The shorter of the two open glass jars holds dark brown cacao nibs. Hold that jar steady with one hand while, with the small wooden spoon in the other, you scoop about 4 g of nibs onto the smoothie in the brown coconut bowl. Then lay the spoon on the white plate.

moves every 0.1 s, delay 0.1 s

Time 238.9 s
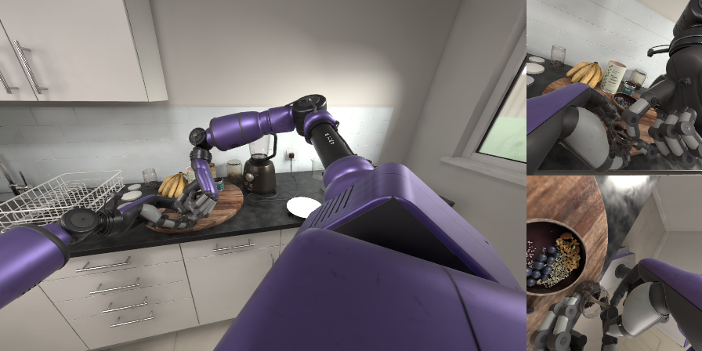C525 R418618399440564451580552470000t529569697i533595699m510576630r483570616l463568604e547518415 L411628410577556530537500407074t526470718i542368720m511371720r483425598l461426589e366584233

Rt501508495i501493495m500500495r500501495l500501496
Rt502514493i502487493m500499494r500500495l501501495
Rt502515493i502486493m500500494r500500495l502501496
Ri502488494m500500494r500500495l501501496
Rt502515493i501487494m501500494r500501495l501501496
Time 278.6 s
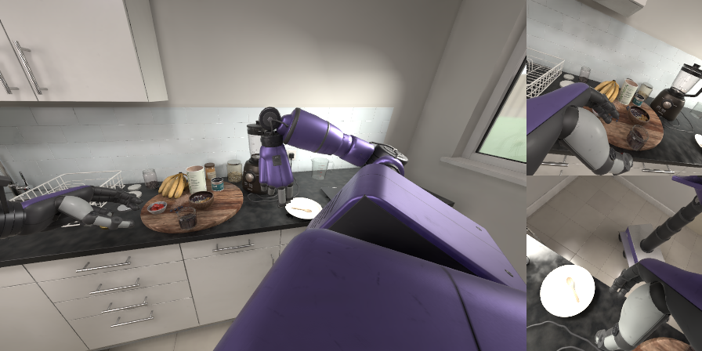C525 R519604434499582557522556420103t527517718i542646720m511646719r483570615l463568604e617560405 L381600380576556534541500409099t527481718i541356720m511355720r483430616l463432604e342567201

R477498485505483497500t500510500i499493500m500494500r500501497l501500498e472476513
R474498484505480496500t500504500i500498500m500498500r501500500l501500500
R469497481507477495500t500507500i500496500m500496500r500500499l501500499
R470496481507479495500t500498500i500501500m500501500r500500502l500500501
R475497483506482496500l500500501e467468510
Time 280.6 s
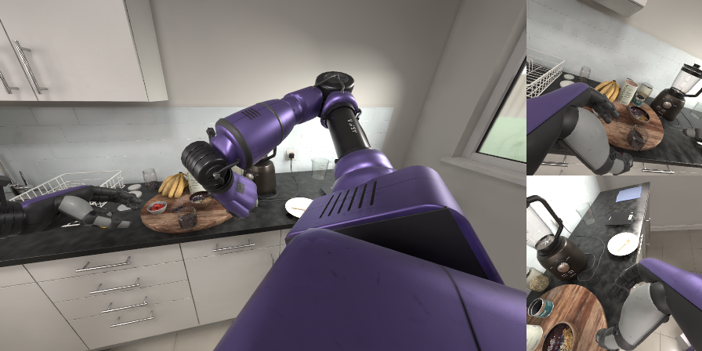C525 R462600406452566558588539528098t526520718i541644720m511644719r483570616l463568604e558500406 L381600380576556534541500409099t527481718i542356720m511355720r483430616l463432604e342567201

R476497486506485492500e457489491
R476497486507485492500e458489490
R476497486507485492500e459497493
R475498487506486491500e461503496
R475499489506487492500
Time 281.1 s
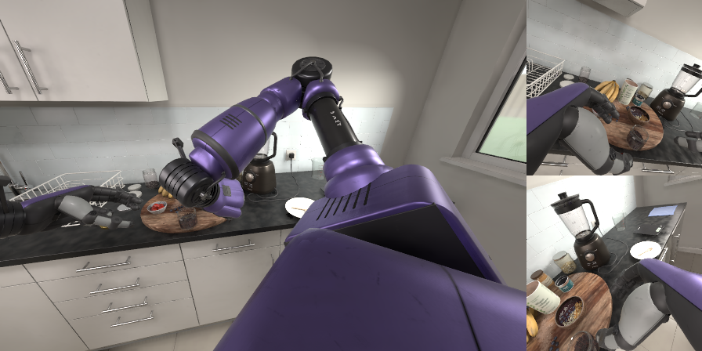C525 R447599398448567552580517558098t526520718i541644720m511644719r483570616l463568604e535493400 L381600380576556534541500409099t527481718i541356720m511355720r483430616l463432604e342567201

R476502492506488493500
R479505494505490494500
R481510498504492496500
R483515503502495498500
R485520508501497500500e478519506
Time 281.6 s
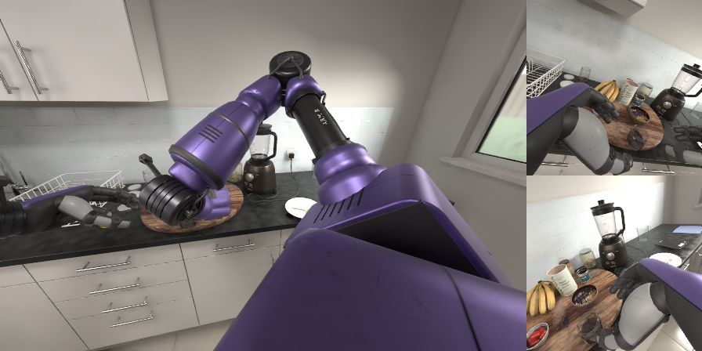C525 R435602395448570550570501572098t526520718i541644720m511644719r483570616l463568604e522491396 L381600380576556534541500409099t527481718i542356720m511355720r483430616l463432604e342567201

R487522511e482524510
R489523512e483526510
R489522512500500501500e484526510
R491517509e487523509
R495512506e491518507
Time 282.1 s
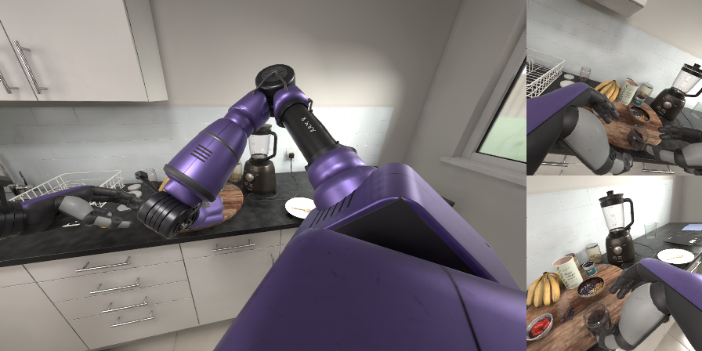C525 R426615401448570549568499573098t526520718i541644720m511644719r483570616l463568604e513501399 L381600380575556534541500409099t527481718i542356720m511355720r483430616l463432604e342567200

R499506503
hold
hold
hold
R499502502
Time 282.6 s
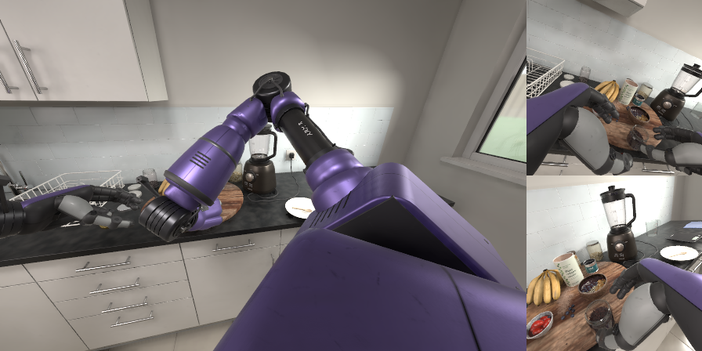C525 R425617403447569549568500574098t526520718i541644720m511644719r483570616l463568604e513503400 L381600380576556534541500409099t527481718i541356720m511355720r483430616l463432604e342567201

R496506504
R494510506e489514504
R492512507e489518506
R491513508e489518506
R491513509e490518506
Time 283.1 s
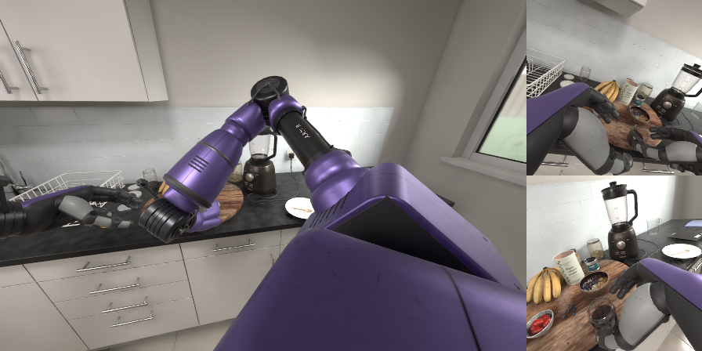C525 R422622406447569549568500573098t526520718i541644720m511644719r483570616l463568604e510508402 L381600380576556534541500409099t527481718i542356720m511355720r483430616l463432604e342567200

R494510507
R496506504
R499502501
hold
R501499499499500500500
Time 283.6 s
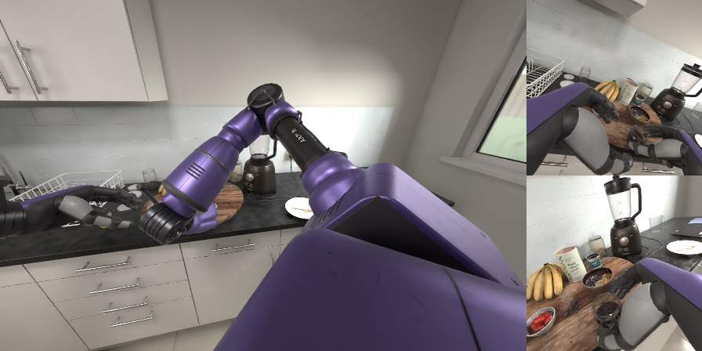C525 R419627409447569549568500573098t526520718i541644720m511644719r483570616l463568604e509511403 L381600380576556534541500409099t527481718i541356720m511355720r483430616l463432604e342567201

hold
R501499499
Rt500504500i500496500m500496500
Rt500512500i500488500m500488500
Ri500488500
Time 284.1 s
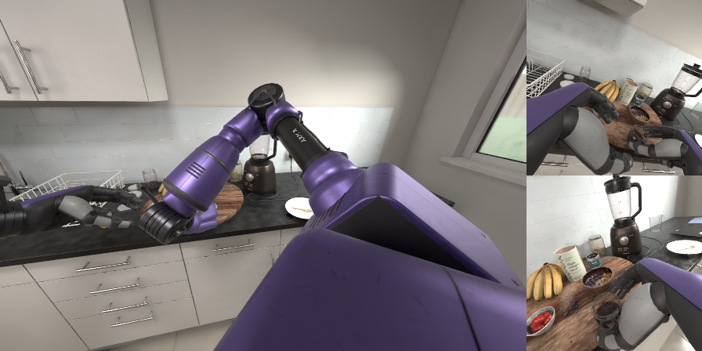C525 R419627409447570549568500573097t526520718i541643720m511643719r483570616l463568604e509511403 L381600380576556534541500409099t527481718i541356720m511355720r483430616l463432604e342567201

Rt500511500i500495500m500490500
Rt500497500i500499500
Rt500501499i500496499m501500500r500500499
Rt501511498i500492499m500497499r500501495l501501496
Rt501521497i499489499m500493498r500500495
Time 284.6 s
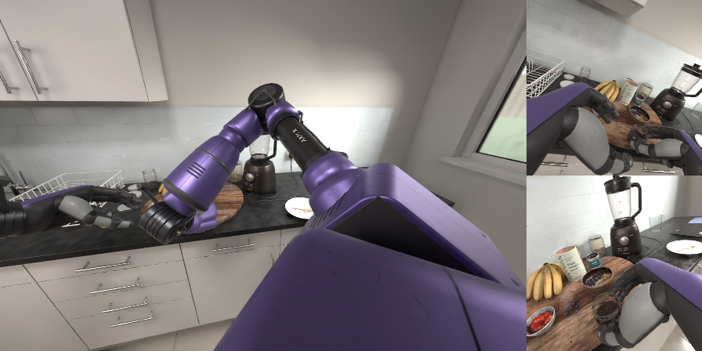C525 R419627409447570549568500573078t526528718i541633720m511630719r483570616l463568604e509511403 L381600380576556534541500409099t527481718i541356720m511355720r483430616l463432604e342567200

Rt501521497i499489499m500492498r500500495l501501496
Rt502523497i499486498m500489498r500500495l501501496
Rt502521497r500501495l501501496
Rm500490498r499501495l501501496
Rt502519497i498488498m500492498r499501495l500501496
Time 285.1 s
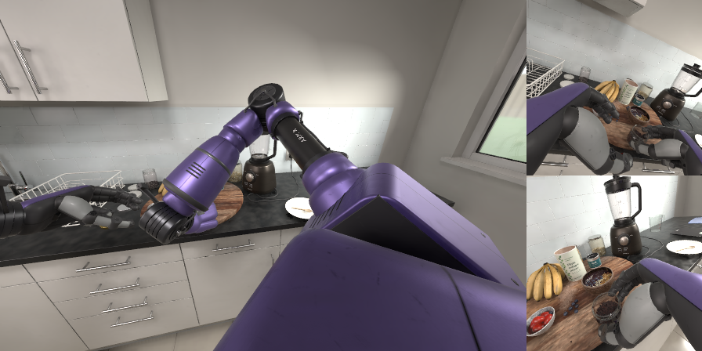C525 R419627409447570549568500573073t526531717i542631720m511629719r483571607l463570597e509511403 L381600380576556534541500409099t527481718i541356720m511355720r483430616l463432604e342567201

R501498499t502517498m500493498r499501495l500501496
R501495499t502516498i499489498r500501495l500501496
R502490499r500502496l500501496
R507483501500501500500m500494498
R515478503500502500500t502516498i499490499r499503498l500501499e512497503
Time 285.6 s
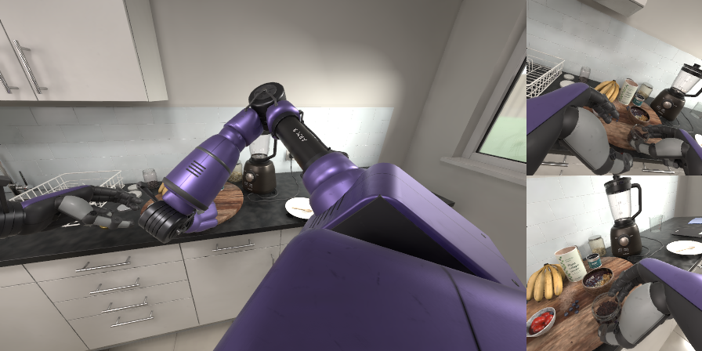C525 R419625409447570548568500573074t526530718i542631719m511629719r483572600l462572590e510510403 L381600380576556534541500409099t527481718i541356720m511355720r483430616l463432604e342567200

R527476508501505500500e519497506
R538479514501508500500e524497507
R541484519501509501500e527501509
R542488523501510500500e526504509
R539491527501511500500e522506508
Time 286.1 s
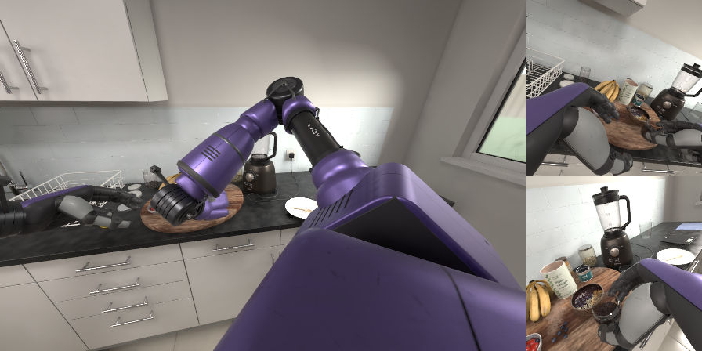C525 R436614416452570554575501566074t526530718i542631720m511629719r482575598l461573589e530506407 L381600380576556534541500409099t527481718i541356720m511355720r483430616l463432604e342567201

R535492531501512500500t502515499e518507507
R530494535501514499500e508505504
R524495540501515499500t502515498i498491498e496494496
R517497543501515499500t502515498m500495499e487492494
R512497546502515499500e482500498
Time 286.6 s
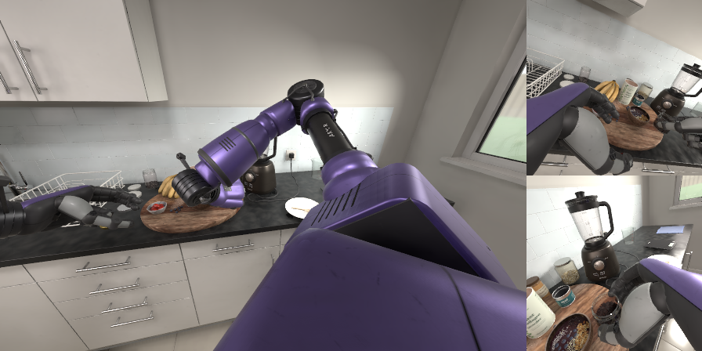C525 R452612435464570562588502548074t526530718i541631719m511629719r482575598l461573589e542505408 L381600380576556534541500409099t527481718i541356720m511355720r483430616l463432604e342567200

R507500547502515499500e476510502
R502503548501514499500
R498505547502512500500
R496505544502510500500
R496508540502507500500
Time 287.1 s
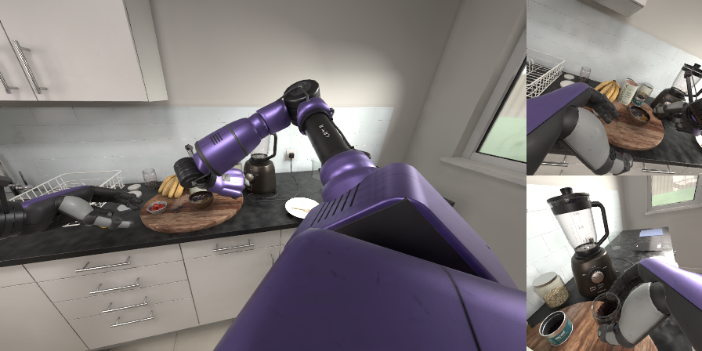C525 R455614459481571568596500527074t526530718i541631719m511629719r482575598l461573589e538508409 L381600380575556534541500409099t527481718i541356720m511355720r483430616l463432604e342567200

R495510537502505501500e470519503
R495512532503504501500t502516498i499490499e472520503
R495513527502502501500e473519502
R497513521502501501500e476519502
R498511515
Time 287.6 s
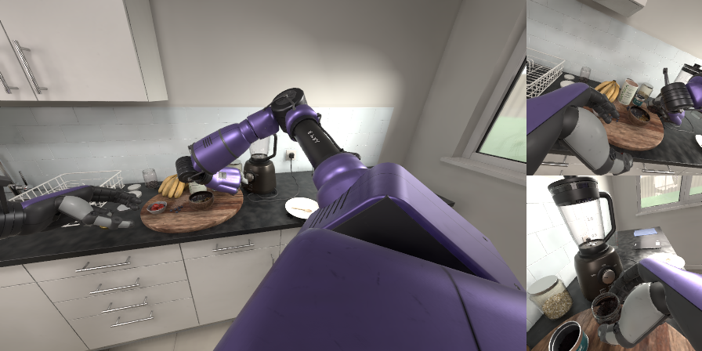C525 R452621478490571570599499515074t526530718i541631720m511629719r482575598l461573589e528514410 L381600380575556534541500409099t527481718i541356720m511355720r483430616l463432604e342567200

R499510507
R500508501
R501505498
R501503498t502515498i499491499
R501501499
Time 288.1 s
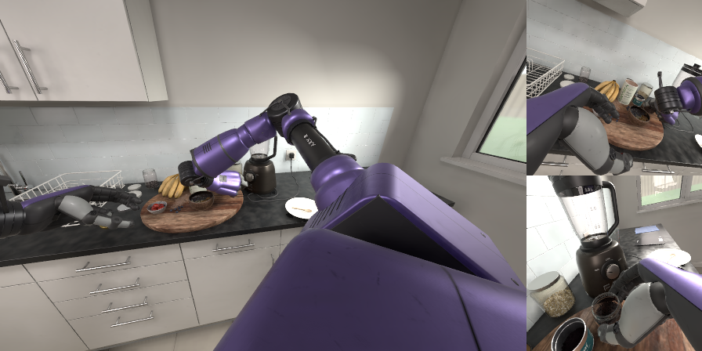C525 R451626482490570571599500515074t526530718i541631720m511629719r482575598l461573589e526518411 L381600380576556534541500409099t527481718i542356720m511355720r483430616l463432604e342567200

hold
hold
hold
hold
Rt501511499i499492499m500496499
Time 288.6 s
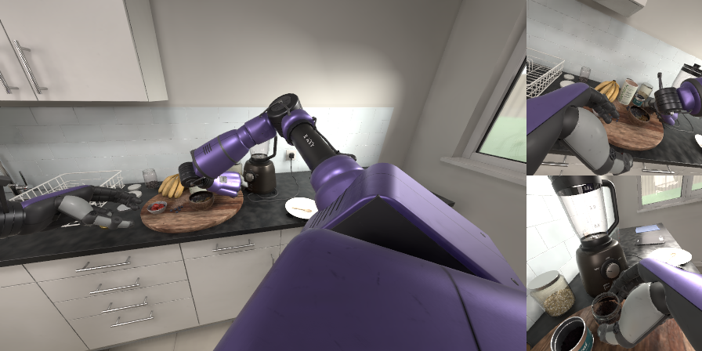C525 R451627482489569571599500515074t527530718i541631720m511629719r482575598l461573589e526518411 L381600380576556534541500409099t527481718i541356720m511355720r483430616l463432604e342567200

R501499500t500504500i500497500m500498500
Rt500499500i500501500m500501500l500500501
Rt500498500i500502500m500502500l500500501
Rt500497500i500503500m500503500l501500500
Rt500496500i500504500m500504500l501500500
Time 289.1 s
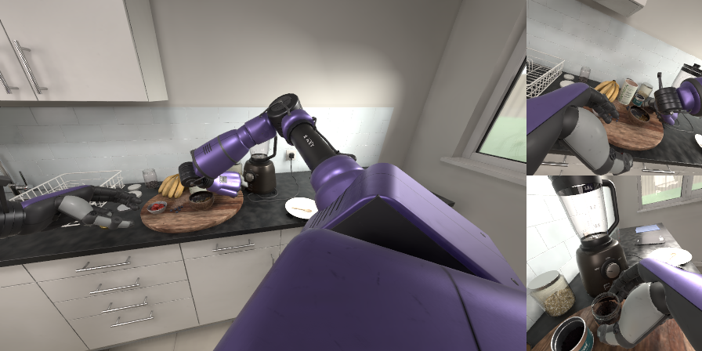C525 R451627482489569571599500515078t527528718i542633720m511631719r482575598l461573590e526518411 L381600380576556534541500409099t527481718i541356720m511355720r483430616l463432604e342567200

Rt500491500i500510500m500512500r500500505l501499503
R501498499t500493500r500499507l502495506
R502496496t500496500r500496512l502496510
R502492493r501497509l500499506
R503488489r500501505l500500505
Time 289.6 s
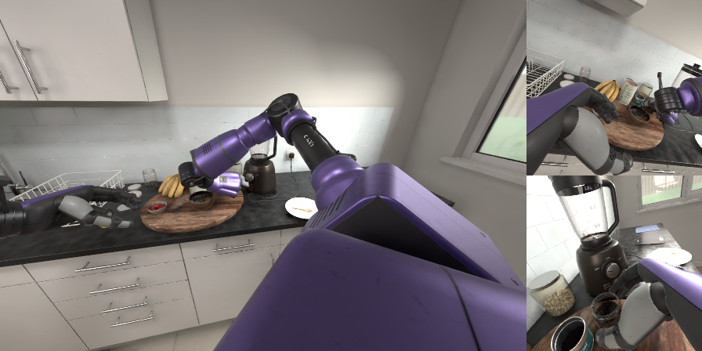C525 R451626482489569571599500515098t527520718i542644720m511643719r482573606l462569596e526518411 L381600380576556534541500409099t527481718i541356720m511355720r483430616l463432604e342567200

R504484485500501500500r500500504l501499504
R504478481l502499504
R504472478e495493496
R507468473r500499502
R511467469l500500501
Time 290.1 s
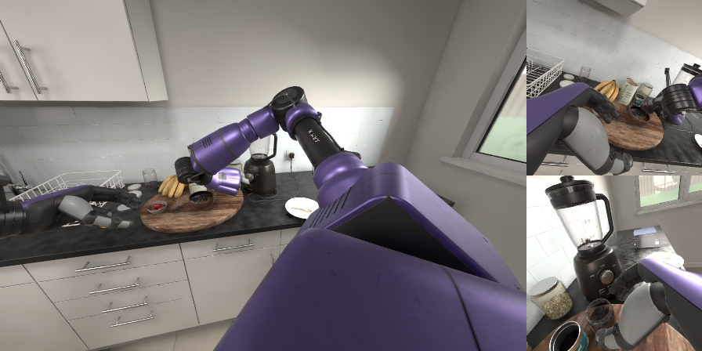C525 R453617473489569571599500515098t527519718i542644720m511643719r483571614l463568603e530512410 L381600380576556534541500409099t527481718i542356720m511355720r483430616l463432604e342567201

R515468464
R517469461e501488494
R518472461e500491495
R518475464e497489494
R517479468e490479487
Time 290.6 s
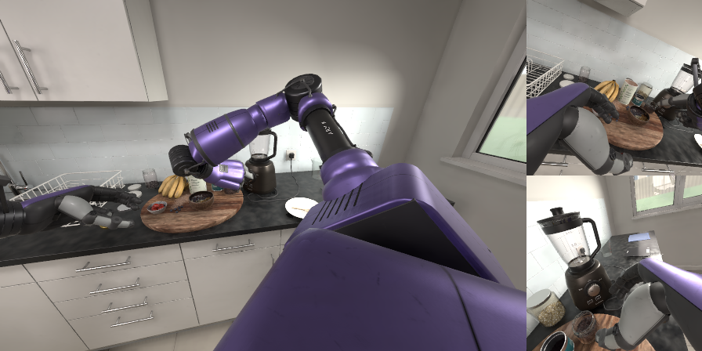C525 R460599452487569571599501516098t527519718i542644720m511643719r483570616l462568604e541501406 L381600380576556534541500409099t527481718i542356720m511355720r483430616l463432604e342567201

R514483473e486477485
R510488481
R507492489
R504497496
hold
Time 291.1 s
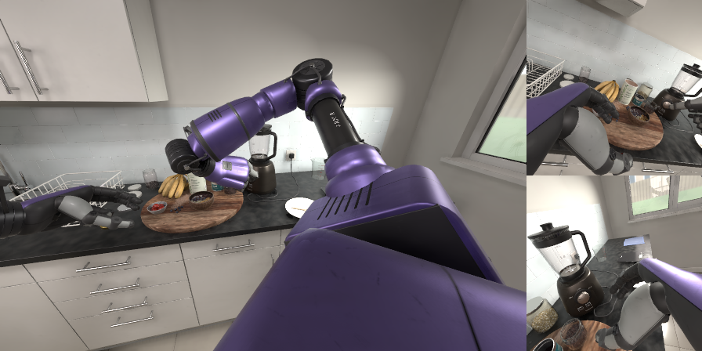C525 R466592442488569572599501516098t527519718i542644720m511643719r483570616l462568604e543494402 L381600380576556534541500409099t527481718i541356720m511355720r483430616l463432604e342567201

hold
hold
hold
hold
hold
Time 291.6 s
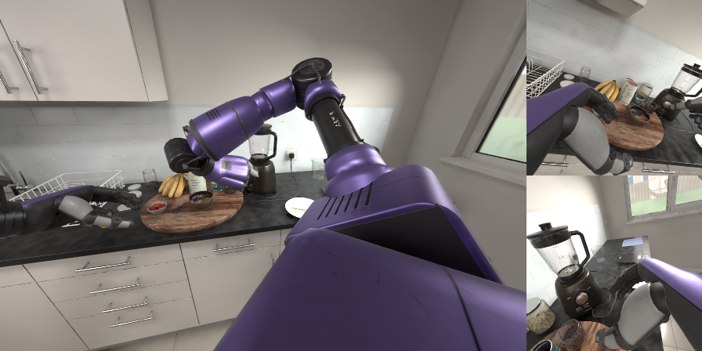C525 R466593442489569571599500515098t527519718i542644720m511643719r483570616l462568604e542494402 L381600380576556534541500409099t527481718i541356720m511355720r483430616l463432604e342567200

hold
hold
hold
hold
hold
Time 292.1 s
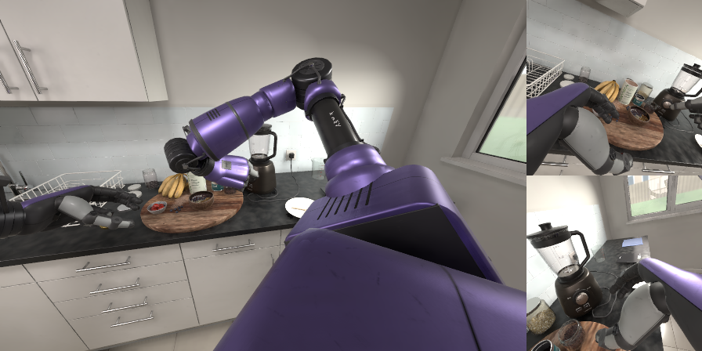C525 R466593442489569571599500515098t527519718i542644720m511643719r483570616l462568604e542494402 L381600380576556534541500409099t527481718i542356720m511355720r483430616l463432604e342567200

hold
hold
hold
hold
hold
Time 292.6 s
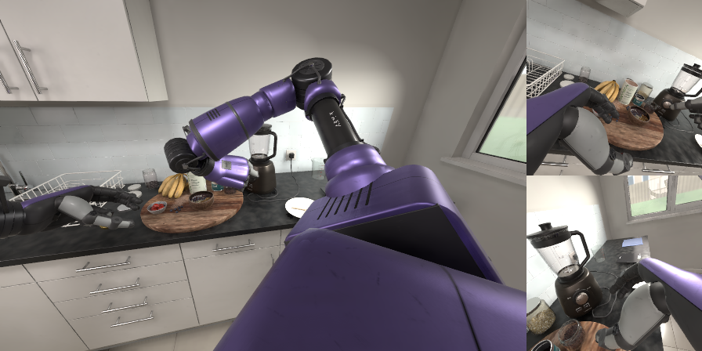C525 R466593442489569571599500515098t527519718i542644720m511643719r483570616l462568604e542494402 L381600380576556534541500409099t527481718i541356720m511355720r483430616l463432604e342567201

done
